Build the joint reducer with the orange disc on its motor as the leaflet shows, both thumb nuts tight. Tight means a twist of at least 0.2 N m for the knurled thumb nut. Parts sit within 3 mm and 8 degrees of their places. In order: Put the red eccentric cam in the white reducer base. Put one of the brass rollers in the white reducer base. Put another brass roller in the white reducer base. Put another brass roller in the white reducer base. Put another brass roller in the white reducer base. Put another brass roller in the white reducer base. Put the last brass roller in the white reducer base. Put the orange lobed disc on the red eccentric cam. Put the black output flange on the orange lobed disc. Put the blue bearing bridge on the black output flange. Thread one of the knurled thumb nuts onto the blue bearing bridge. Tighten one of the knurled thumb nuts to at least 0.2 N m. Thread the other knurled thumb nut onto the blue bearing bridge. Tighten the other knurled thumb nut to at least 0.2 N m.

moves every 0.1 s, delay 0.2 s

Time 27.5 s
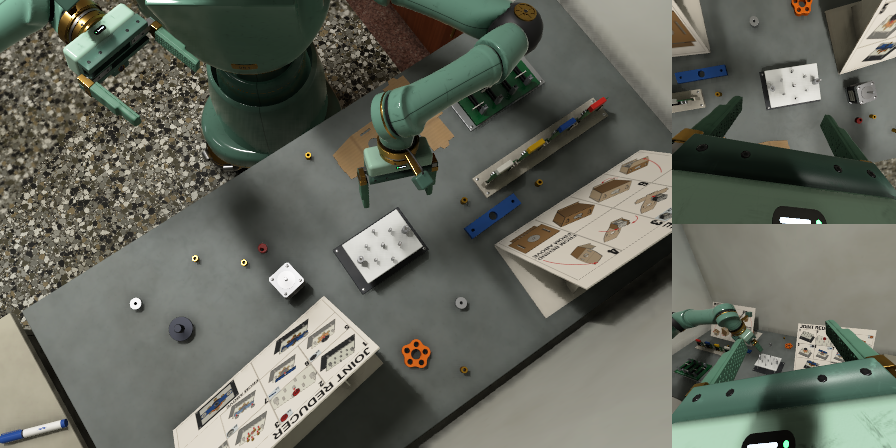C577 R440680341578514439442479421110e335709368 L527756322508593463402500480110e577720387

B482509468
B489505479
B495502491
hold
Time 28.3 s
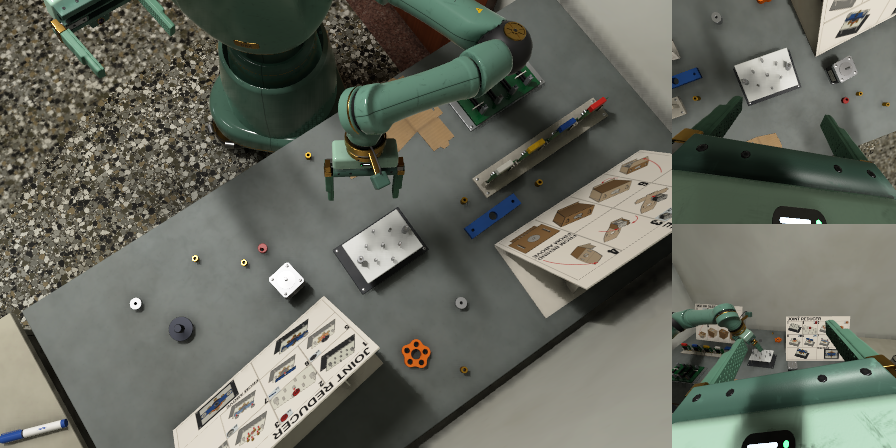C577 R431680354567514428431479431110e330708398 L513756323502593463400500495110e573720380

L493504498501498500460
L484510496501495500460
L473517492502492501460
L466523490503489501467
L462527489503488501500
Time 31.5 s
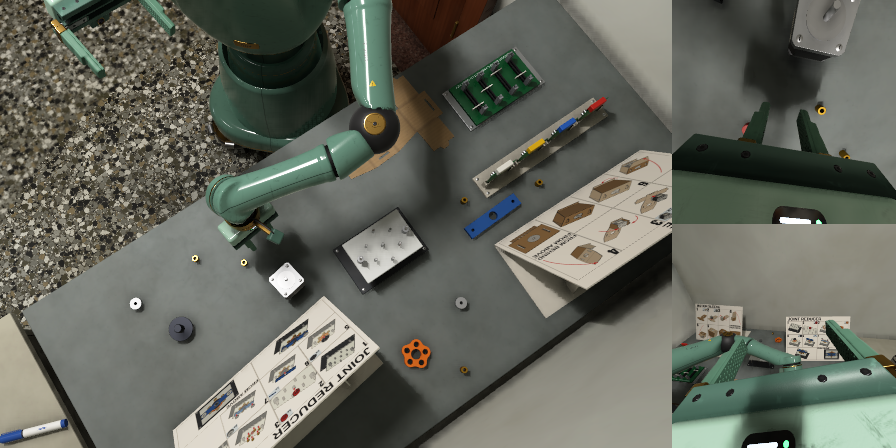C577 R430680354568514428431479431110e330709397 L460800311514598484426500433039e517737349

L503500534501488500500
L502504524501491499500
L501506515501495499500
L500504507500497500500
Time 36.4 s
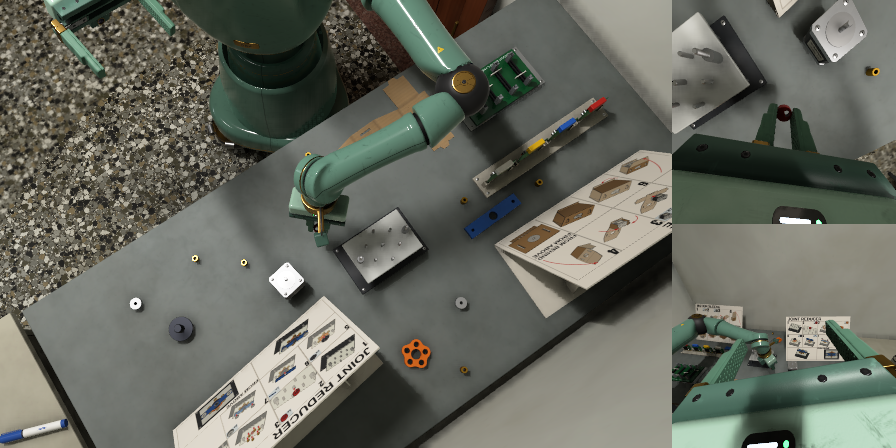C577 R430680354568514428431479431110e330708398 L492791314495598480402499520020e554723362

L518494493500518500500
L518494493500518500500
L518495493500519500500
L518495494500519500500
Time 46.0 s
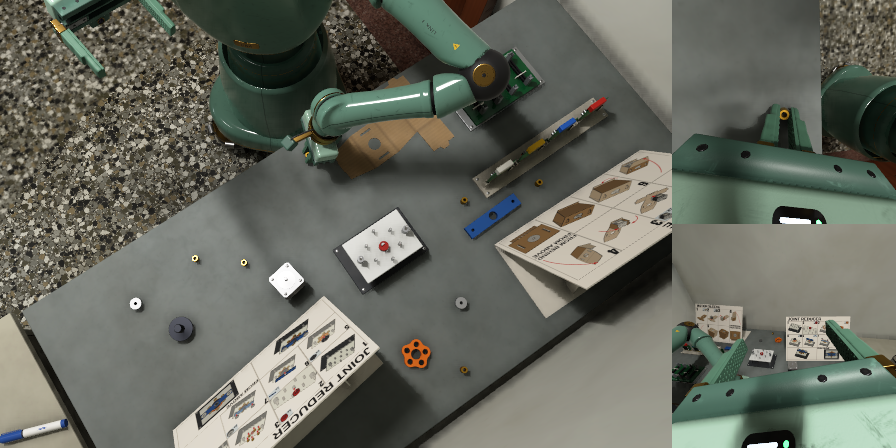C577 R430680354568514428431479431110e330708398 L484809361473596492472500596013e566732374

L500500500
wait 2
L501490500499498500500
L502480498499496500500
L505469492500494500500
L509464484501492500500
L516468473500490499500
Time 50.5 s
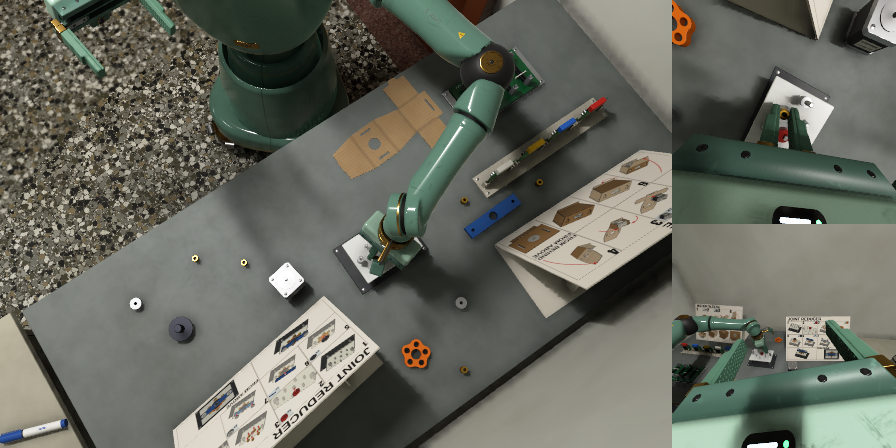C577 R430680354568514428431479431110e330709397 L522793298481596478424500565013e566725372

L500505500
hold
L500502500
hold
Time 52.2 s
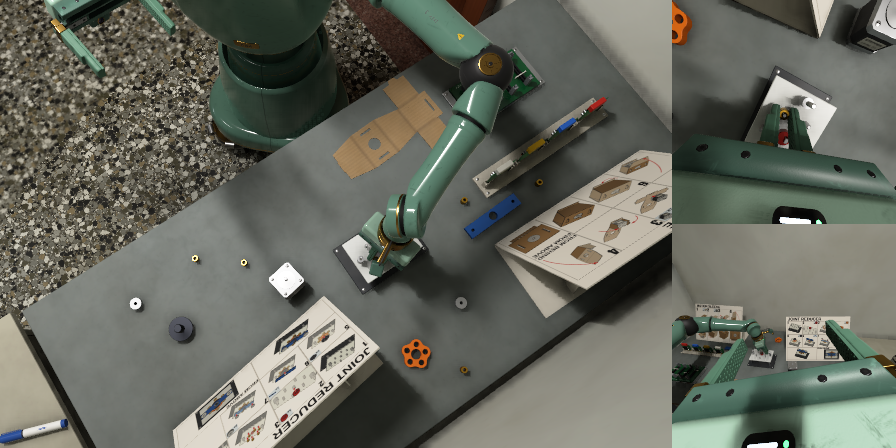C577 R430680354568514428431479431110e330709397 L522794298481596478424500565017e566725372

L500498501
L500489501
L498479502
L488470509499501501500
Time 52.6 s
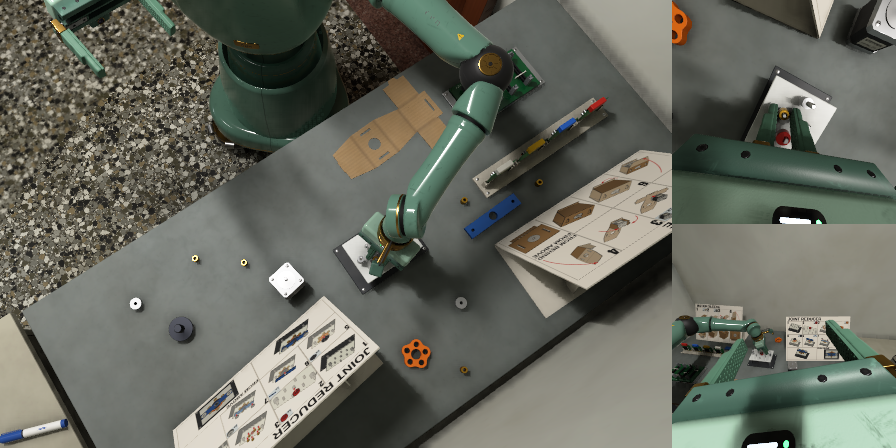C577 R431680354568514428431479431110e330709397 L522794298481596478424500565019e566725372

L476469518
L464479525
L455492527499500501513
L449500523499501501500
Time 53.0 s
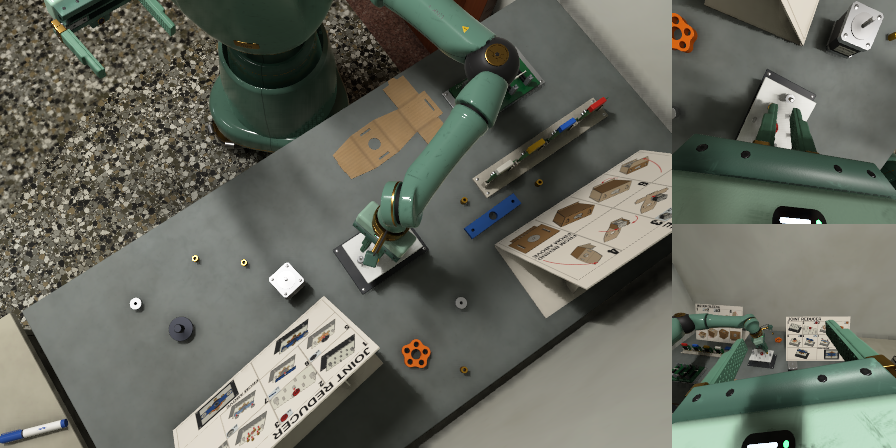C577 R431680354568514428431479431110e330709397 L517783301480595477425500566019e567721373

L446503517499501501500
L444504511
L444505506499501502500e468502474
L444507501
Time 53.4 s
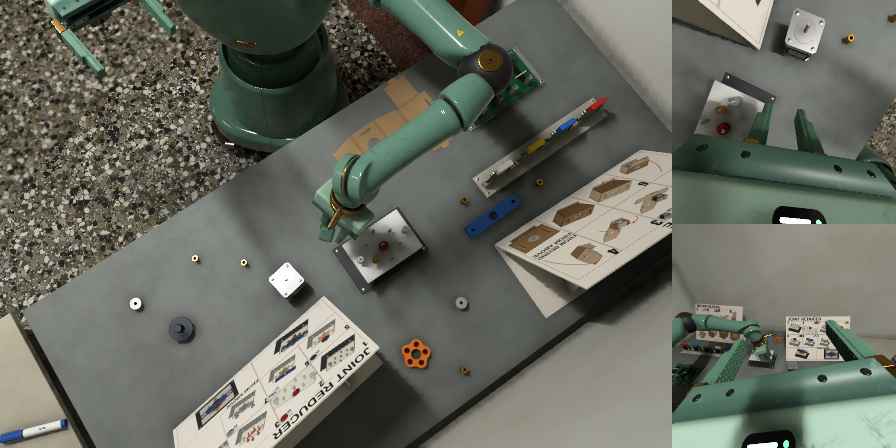C577 R431680354568514428431479431110e330709397 L495782311479595476425500566032e563722369

L444508497499501501500
L444508494499501501500
L445508492499501502500
L446509490498501502500
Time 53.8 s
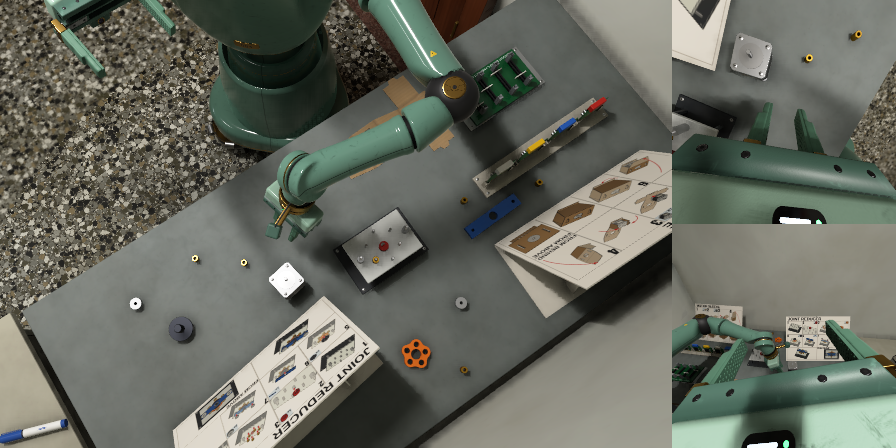C577 R431680354567514428431479431110e330708397 L471785311477594475426500567032e547723357

L446510488
L445510487498500501500
L447511487498500501500
L452516488498501502500
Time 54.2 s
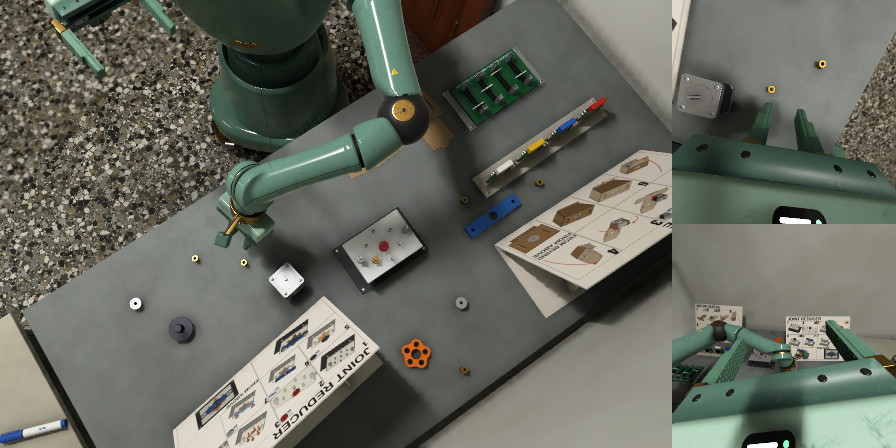C577 R431680354567514428431479431110e330708397 L447789307476594474427500568032e526727349

L459519489
L474520492
L488516496
L497509498
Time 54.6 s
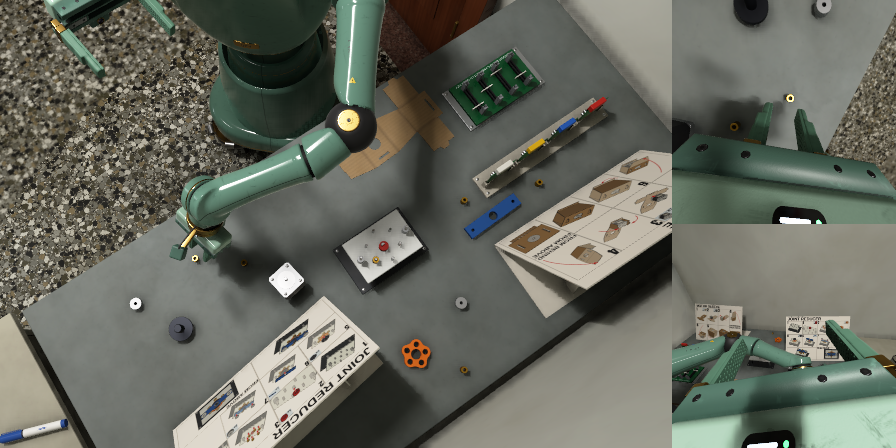C577 R430680354567514428431479431110e330708397 L426796301474593473427499569032e504733348

hold
L501500500
L501500500499500500500
hold
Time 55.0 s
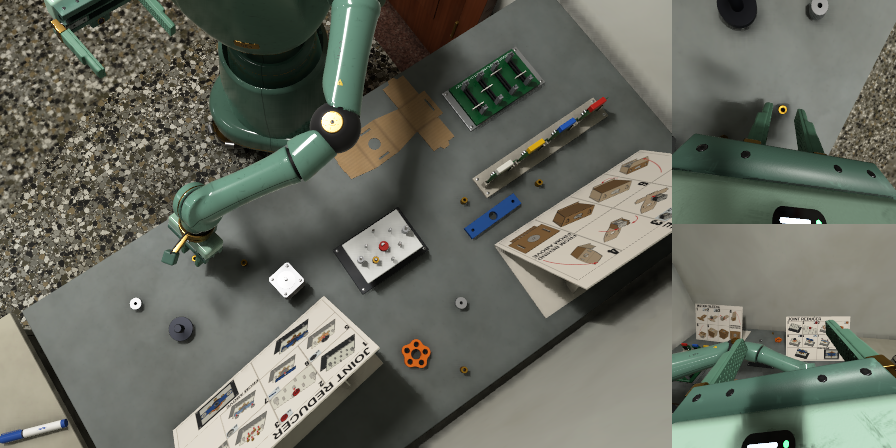C577 R431680354568514428431479431110e330709397 L423801300474593473427500569032e499736349

hold
hold
L500504500
L499510499500500501500
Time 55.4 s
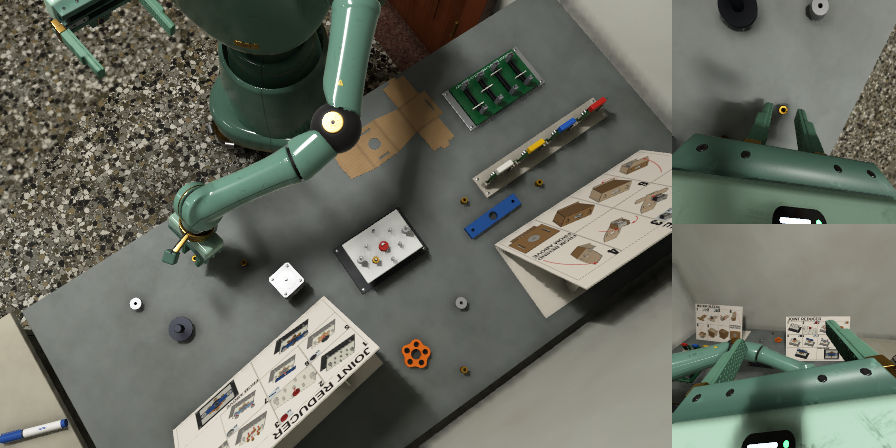C577 R430680354568514428431479431110e330709397 L423801300474592472427500569032e500736349

L499512499
L499511499
L499510500
L500508500
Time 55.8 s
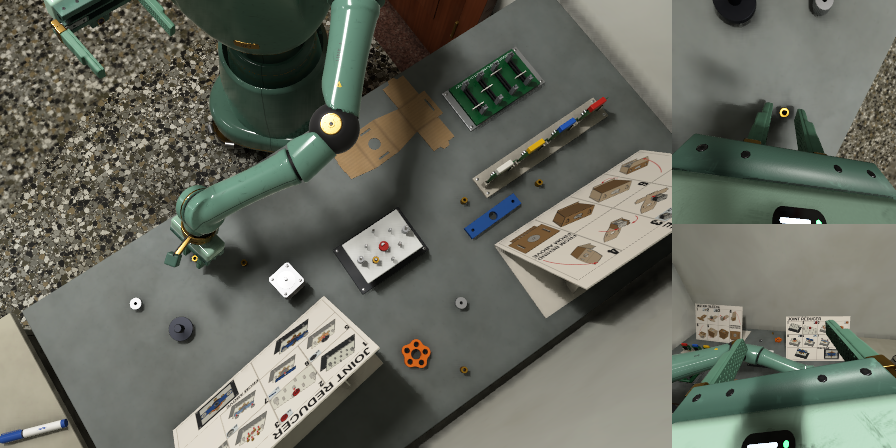C577 R430680354568514428431479431110e330709397 L423805300473592472427499569032e499738350

L500504500
hold
hold
L501500501500500500468
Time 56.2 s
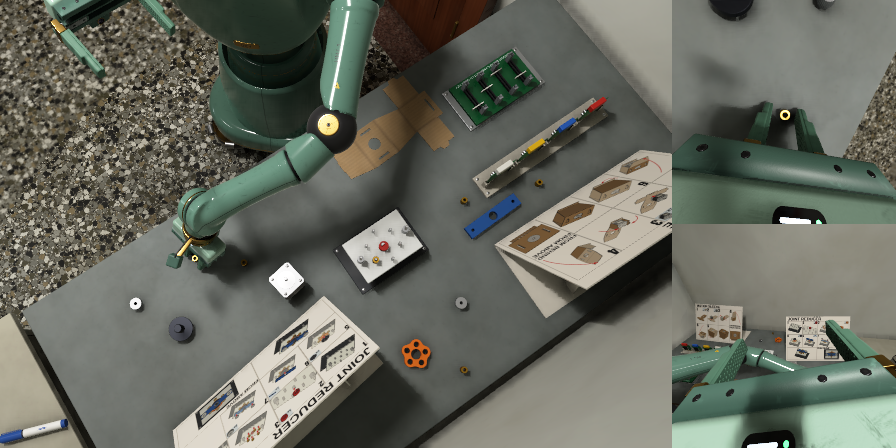C577 R430680354568514428431479431110e330709397 L422808299473592472428499569032e498740351

hold
hold
L500499500
hold
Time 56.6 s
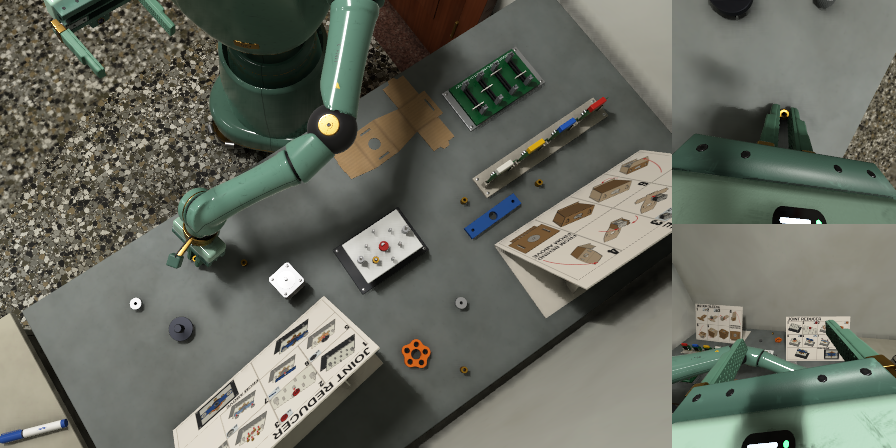C577 R430680354568514428431479431110e330709397 L423808299473592472428499569013e498740351

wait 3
L501490501499498500500
L504479501500496500500
L513469503500493500500
L524465506500491500500
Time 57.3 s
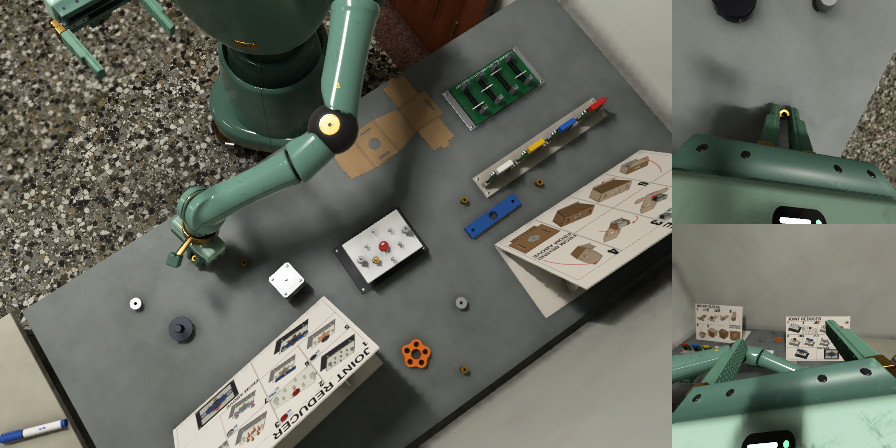C577 R430680354568514428431479431110e330709397 L423806300473592471426500567013e498740350

L537470509500490500500
L547479511501490499500
L552487513501490499500
L553491513501489499500
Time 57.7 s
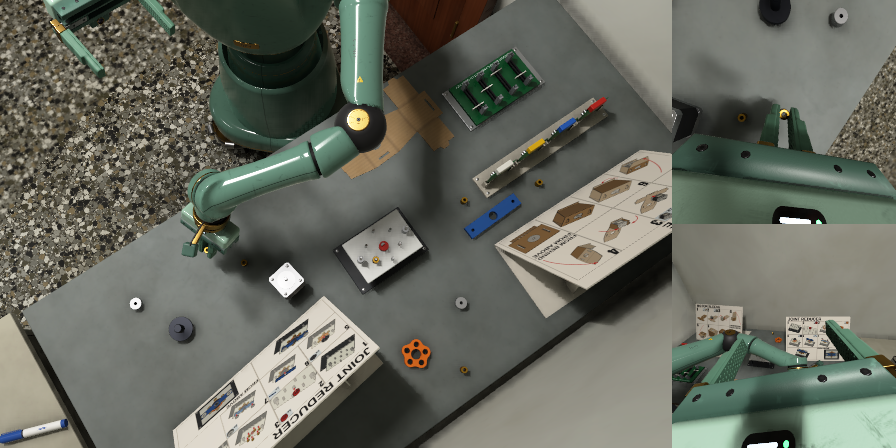C577 R430680354568514428431479431110e330709397 L435793302477592467418500557013e511731348

L553492512501489500500
L553492512501489500500
L554493511501489499500
L554493509501490499500
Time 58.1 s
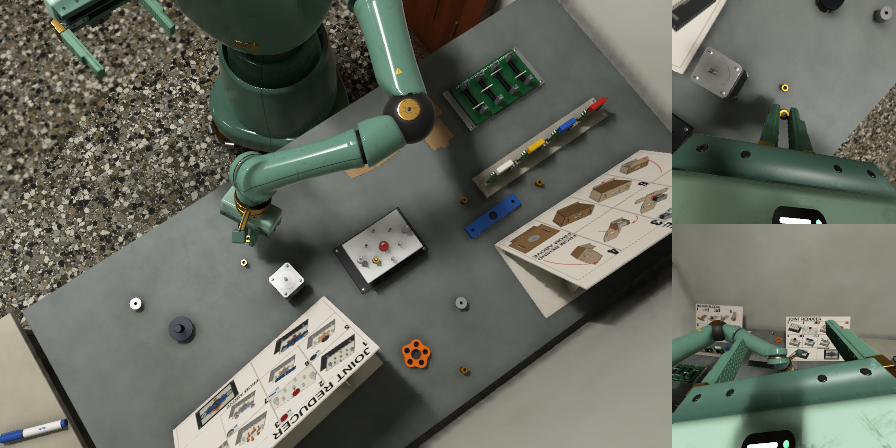C577 R430680354568514428431479431110e330709397 L457788308482592464410499543013e531727351

L554494507500490500500e540491521
L555494505500489500500
L555494502501489499500
L555495499501489499500
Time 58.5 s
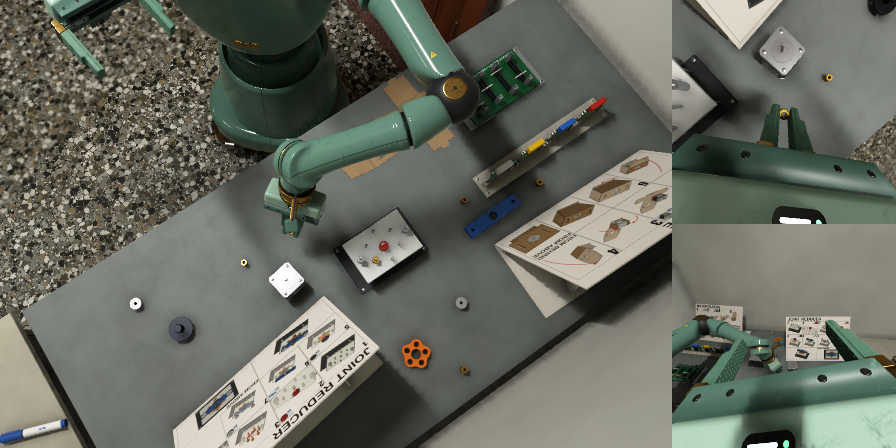C577 R430680354568514428431479431110e330709397 L480785311488592462404499529013e550724359

L555497495500489500500
L554497492500489500500
L552499486500490500500
L550500481500490500500
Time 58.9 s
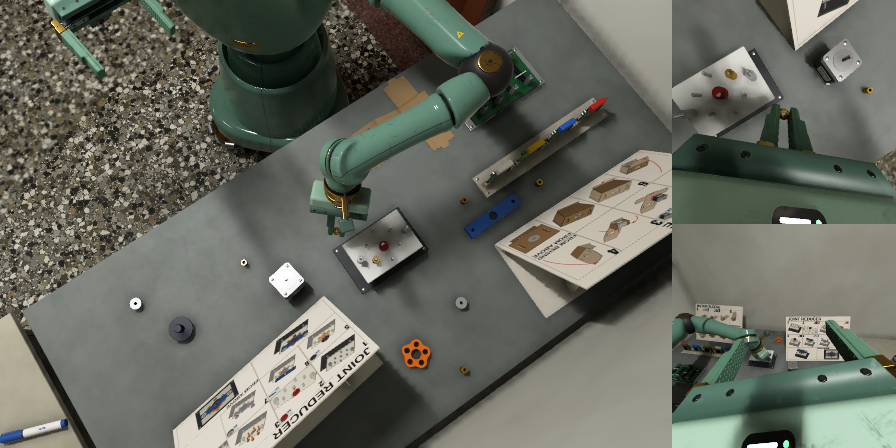C577 R430680354568514428431479431110e330709397 L504784310494592461401499513013e565723370

L546502478500490499500
L539503477500491499500
L528505482500493500500
L517507490499495500500
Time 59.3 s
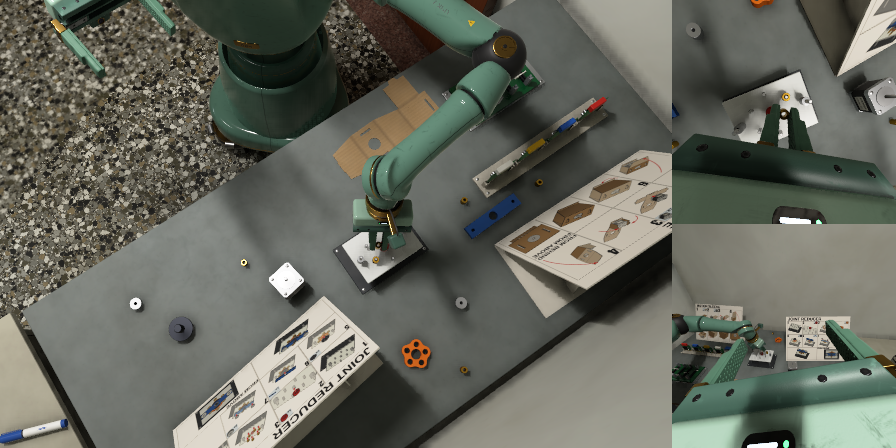C577 R431680354568514428431479431110e330709397 L525784302500592461400500498013e571723377

L508506496
L502504499
L500502500
hold
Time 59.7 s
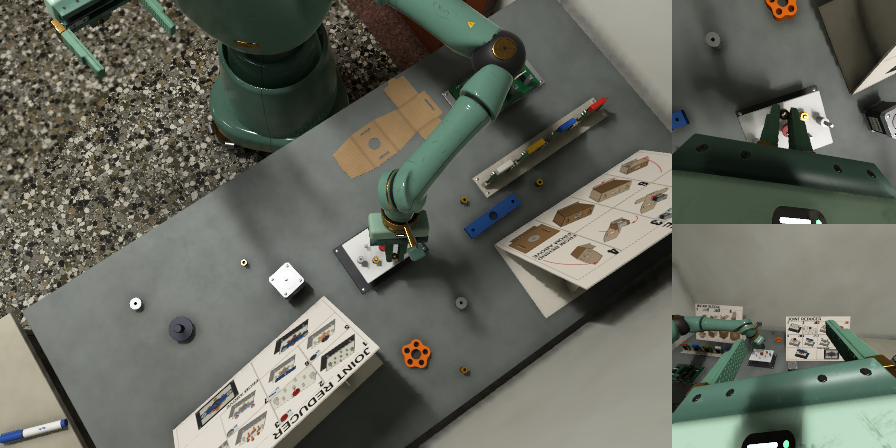C577 R431680354568514428431479431110e330709397 L531787298503592461400500493013e571724378

hold
L499500501
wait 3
L500500501
L500501501501500500500
L500503501
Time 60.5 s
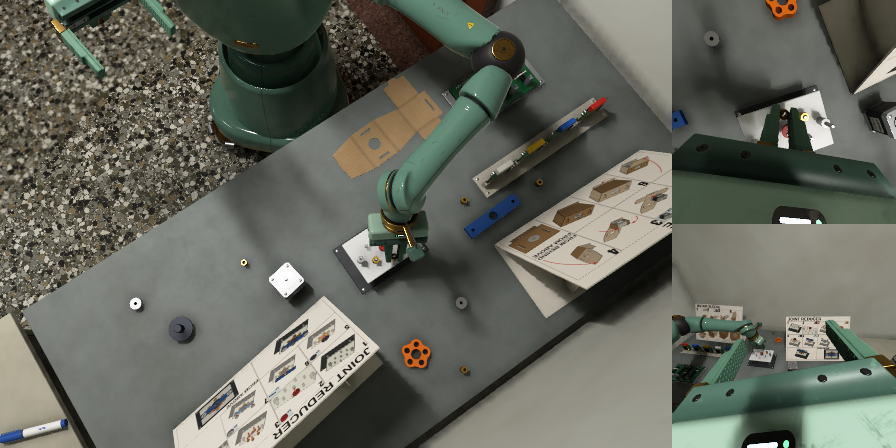C577 R431680354568514428431479431110e330709397 L531788298503592461400500493013e571724378

L499504501
L500504501
L500504501e500498500
L500504500
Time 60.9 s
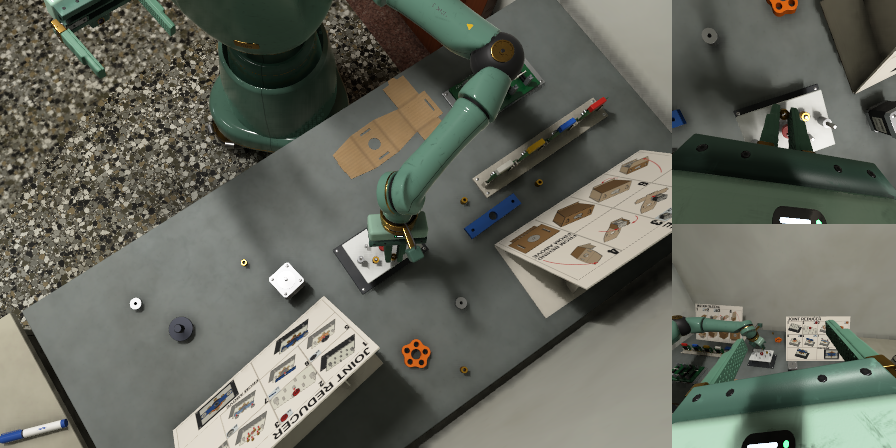C577 R431680354568514428431479431110e330709397 L531789298503592462400500493013e571725377

L500504500
L500505501
L500505501
L500504501
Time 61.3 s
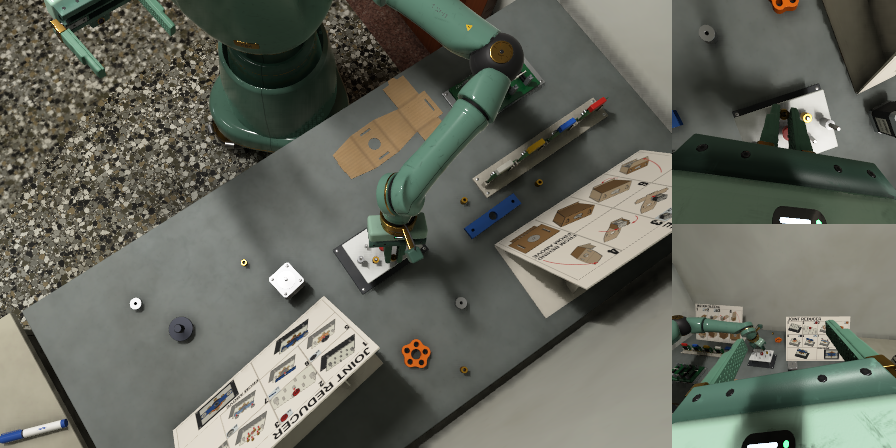C577 R431680354568514428431479431110e330709397 L531791298503592462400500493013e570725377

L500504500
L500504500
L500504501
L500503501
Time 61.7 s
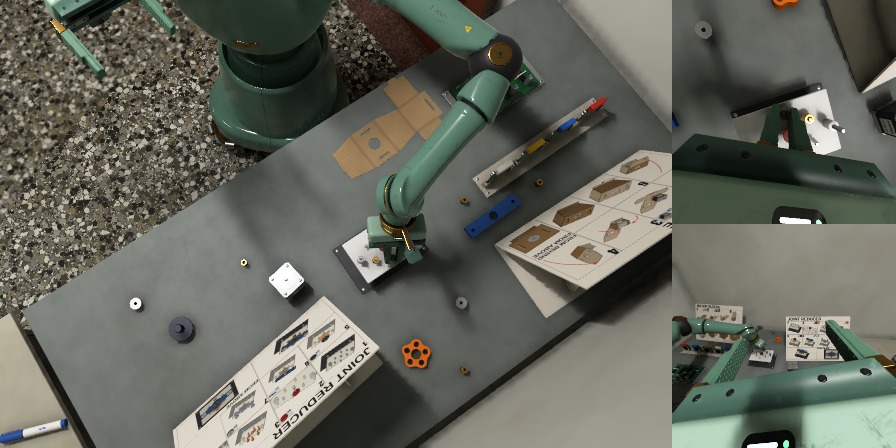C577 R430680354568514428431479431110e330708398 L531794298503592462400500493013e570726377

hold
hold
L500500500500500500500
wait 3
L500500500500500500510
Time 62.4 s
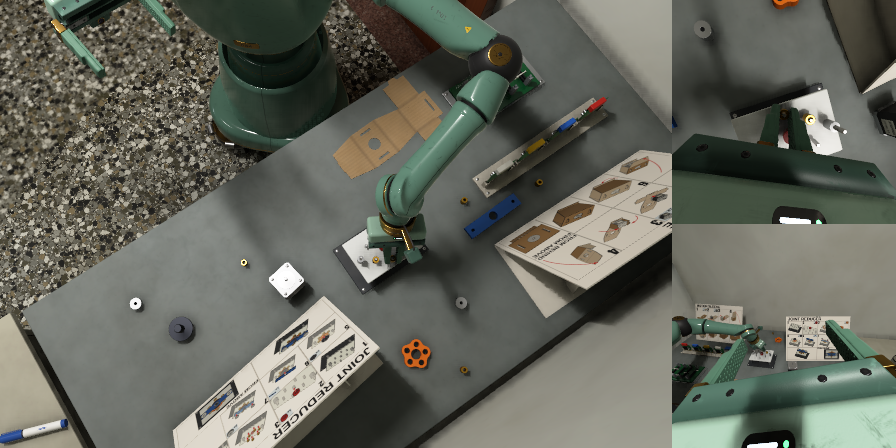C577 R431680354568514428431479431110e330709397 L531794298503592461400500493013e570726377

L500500500500500500506
L500499500
L500492501500501500500
L499484502501502500500
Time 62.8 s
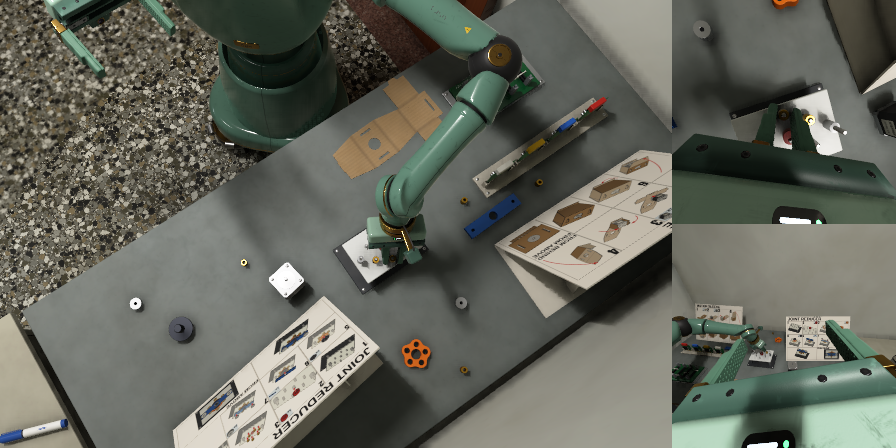C577 R430680354568514428431479431110e330709398 L531794298503592461400500493019e570726377

L492475505501503500500
L482468508500504500500
L469474512500504500500
L457487515500504500513
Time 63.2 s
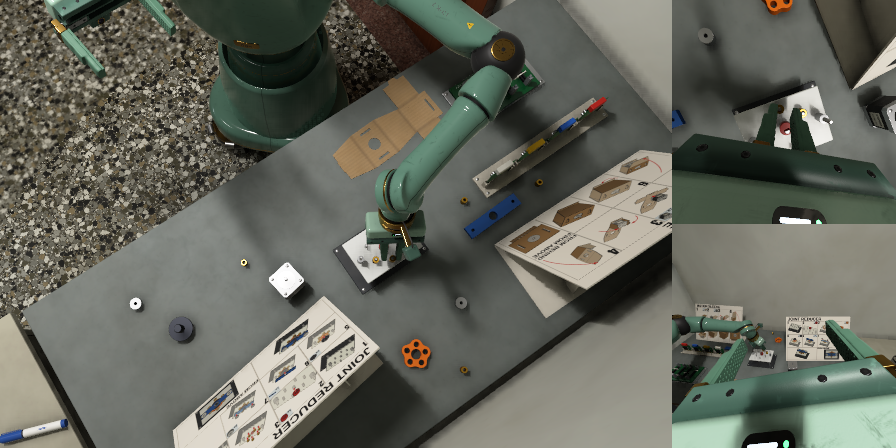C577 R431680354568514428431479431110e330708398 L528786299501592462400500496019e571724377

L450498513501505500500
L448503509501505500500
L448506504501505500500e471500473
L448508501500505500500
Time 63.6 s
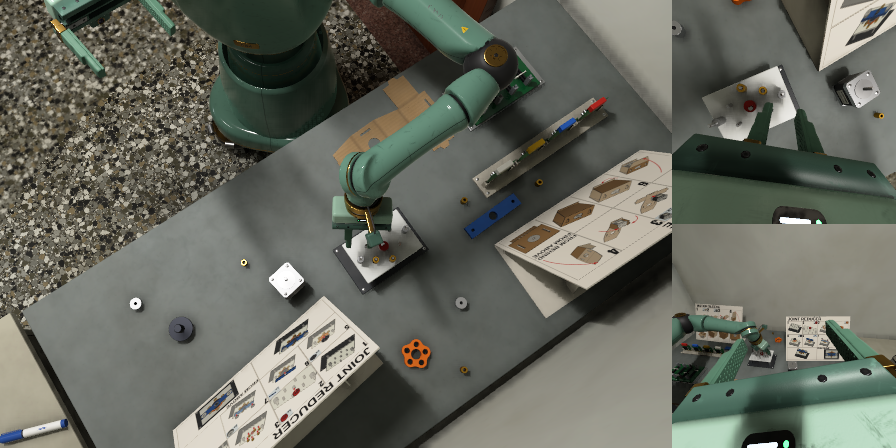C577 R430680354568514428431479431110e330709398 L510782304499593462400500503032e567722373

L448509498500505500500
L448510497500505500500
L449510495500505501500
L449510494500505501500
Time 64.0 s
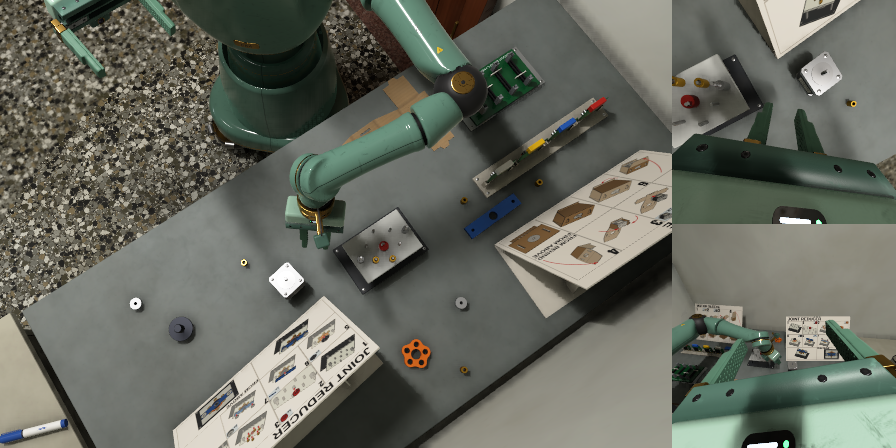C577 R431680354567514428431479431110e330708398 L487786304497593463400500510032e553723361

L449511493500505500500
L449512493500505500500
L454516493500505501500
L461520494499504501500
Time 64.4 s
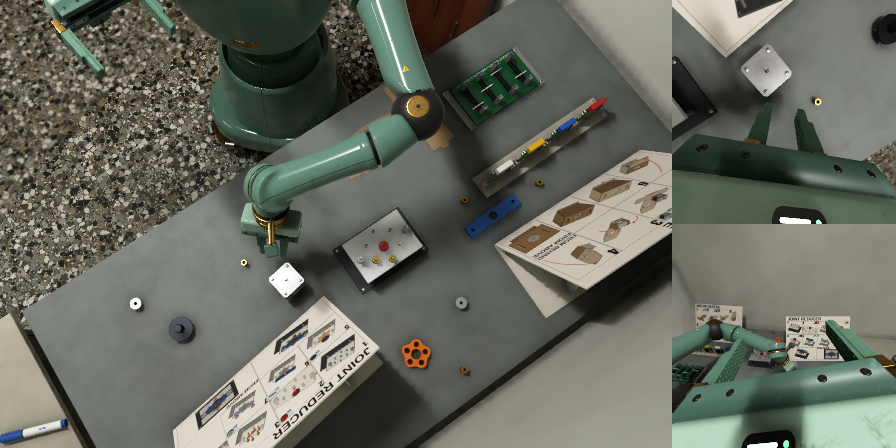C577 R431680354567514428431479431110e330708398 L465791301494593464401500517032e535727352

L474520496499503501500
L488517498499502500500
L497510499
L500503500500501500500
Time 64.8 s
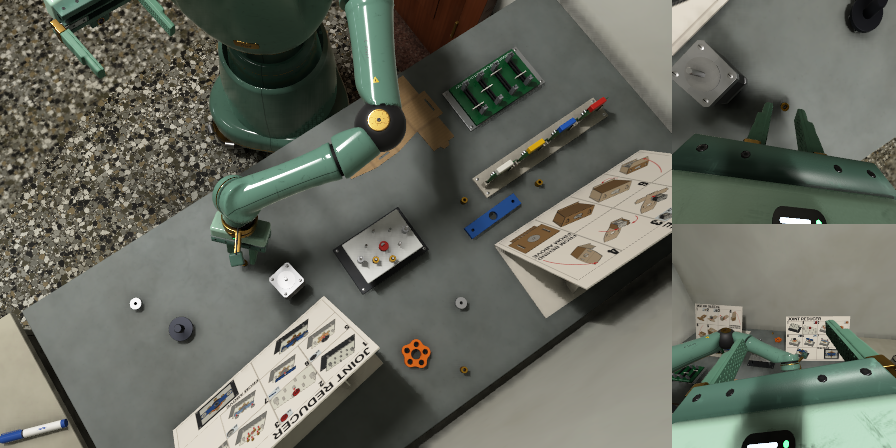C577 R430680354567514428431479431110e330708398 L450799299492593465403500522032e519733349

hold
L500499500
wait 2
L500505498499500501500
L499510497
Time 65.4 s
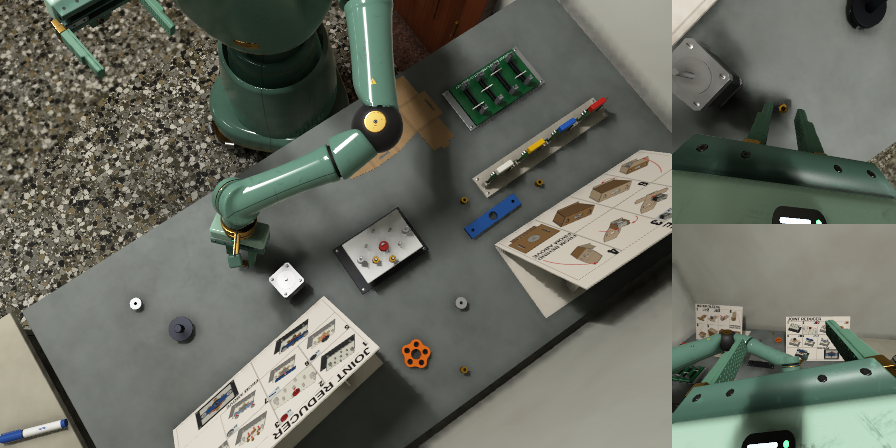C577 R430680354568514428431479431110e330708398 L450801299491593465403500523032e518734349

L499513498
L499511499499500500500
L500510500
L501509501
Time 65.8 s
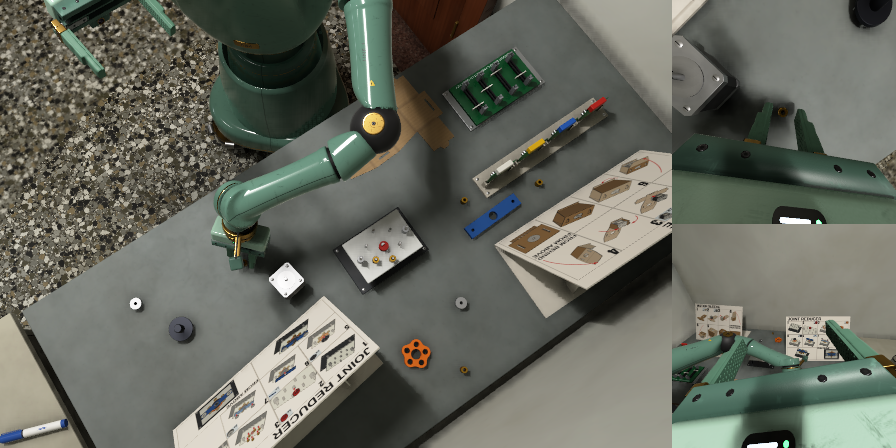C577 R430680354568514428431479431110e330708398 L450805298491593464403499523032e517737350

hold
L500501500
hold
L500499500500500500468
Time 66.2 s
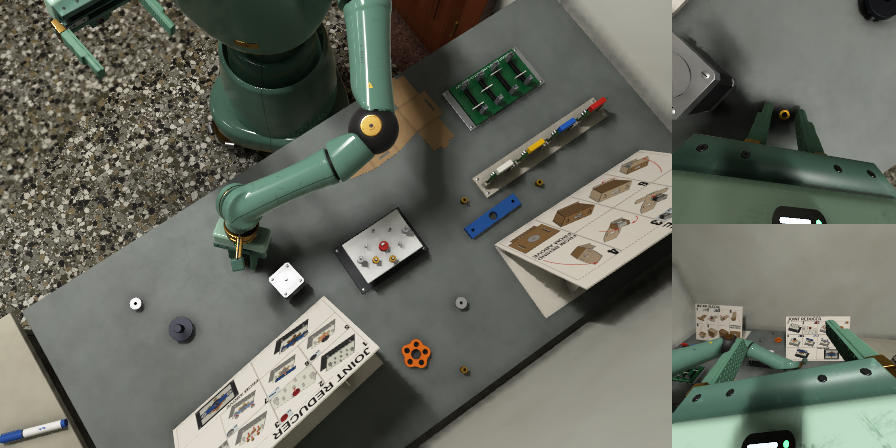C577 R430680354568514428431479431110e330708398 L450808297491593463403500523032e517739350

hold
hold
hold
hold
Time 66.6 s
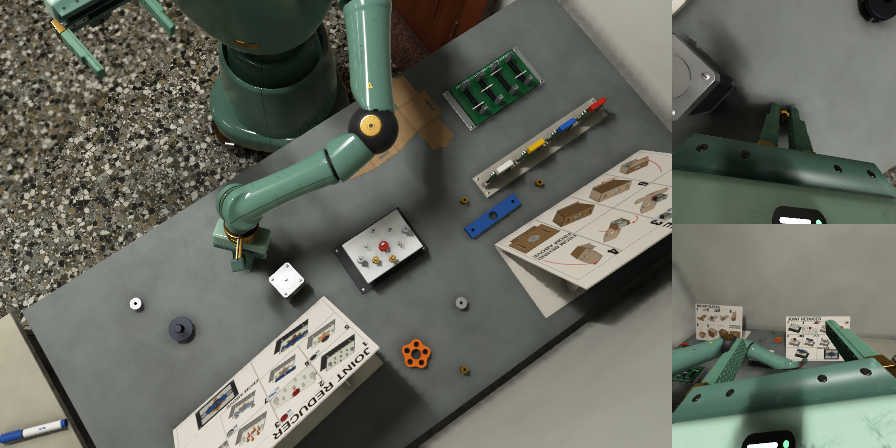C577 R430680354568514428431479431110e330708398 L450808297491593463403500523013e517739350

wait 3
L503491503
L508482506500499500500
L520477512
L531477519
L541478519501499500500e545482508
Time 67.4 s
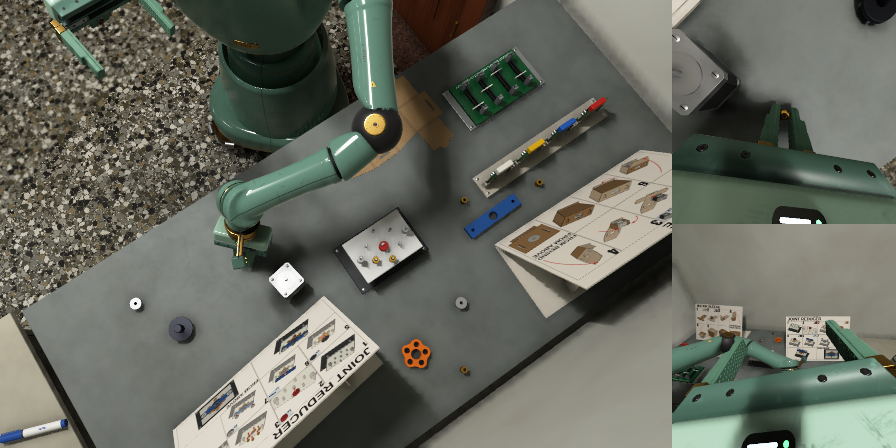C577 R430680354568514428431479431110e330708398 L451805298491592463403500523013e519737350

L547481516e546483512
L551485511501499499500e546486516
L552486506
L553487502501499500500
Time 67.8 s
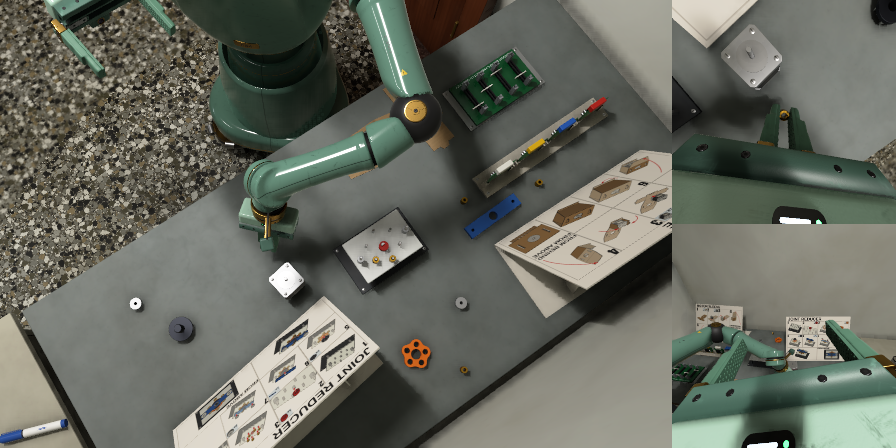C577 R430680354568514428431479431110e330709398 L467795306491592463402499522013e537730353

L553488500
L553489498500499500500
L552489497
L550491496500499499500
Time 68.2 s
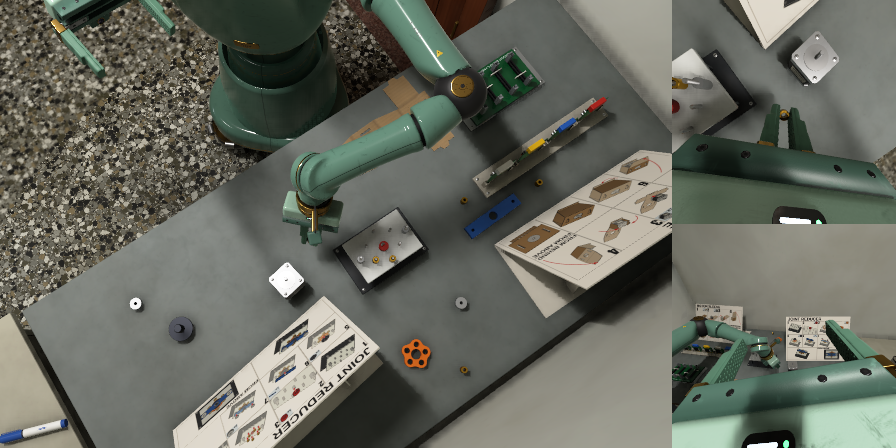C577 R430680354568514428431479431110e330709397 L490790307491593463402499521013e556726363

L544493495
L533497496500499500500
L521501498
L510504500
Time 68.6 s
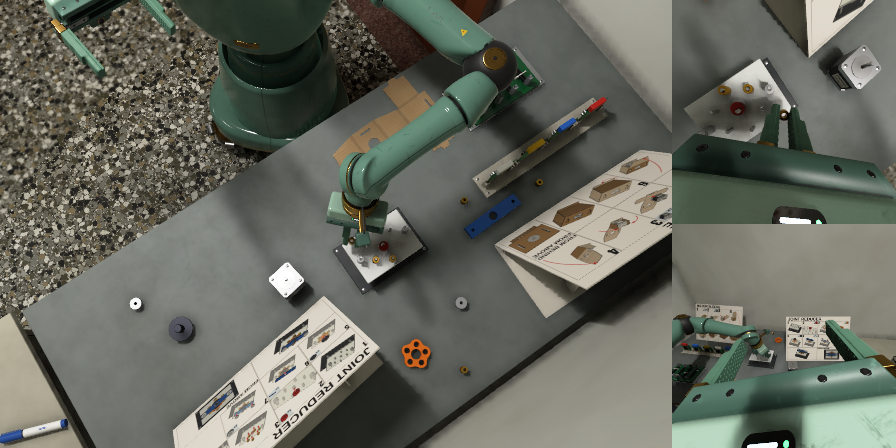C577 R431680354568514428431479431110e330709397 L511786306492593463402500520013e568724374

L503504500
L500503500
hold
hold
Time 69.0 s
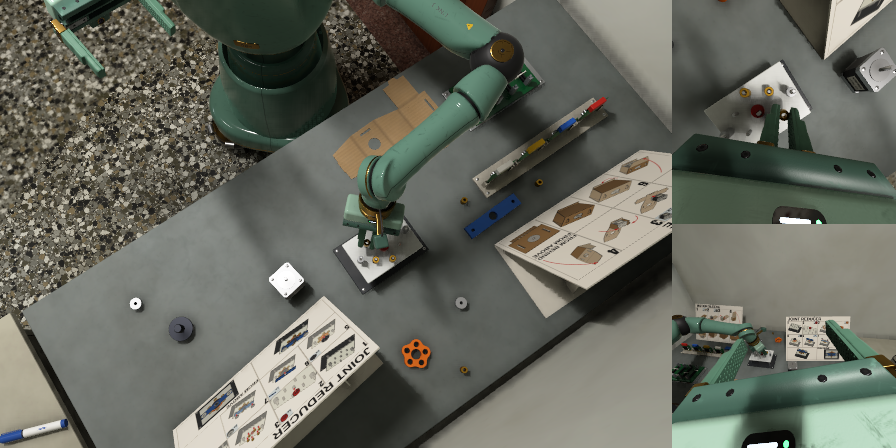C577 R430680354568514428431479431110e330709397 L517787305492593463402499519013e570724377

L500500501
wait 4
L500500500500499500500
L500502500
L500503500
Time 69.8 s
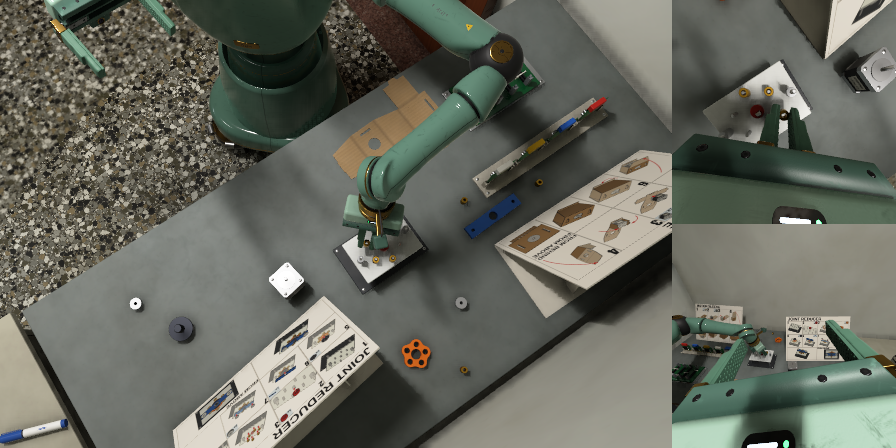C577 R431680354568514428431479431110e330709397 L517788305492593463402500519013e570724377

L500504500
L500504500
L500505500
L500504501
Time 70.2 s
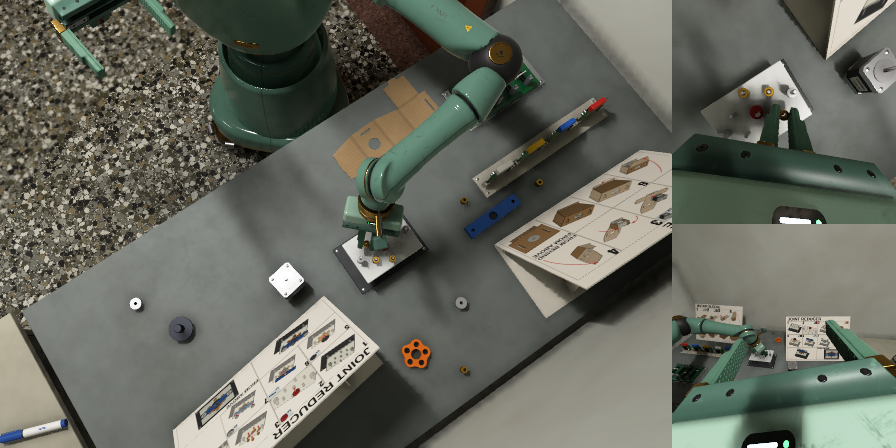C577 R431680354568514428431479431110e330709397 L516789305493593463402500518013e570725376

L500504501
L500504501
L500505500e499499499
L500505500e499499499
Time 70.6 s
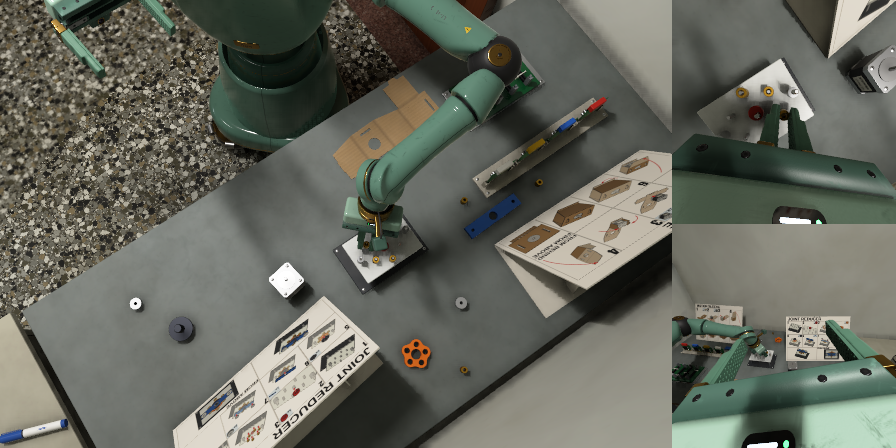C577 R431680354568514428431479431110e330709397 L517791305493593463402500518013e570726376

L500504500e499500499
L500505501
hold
L500501501
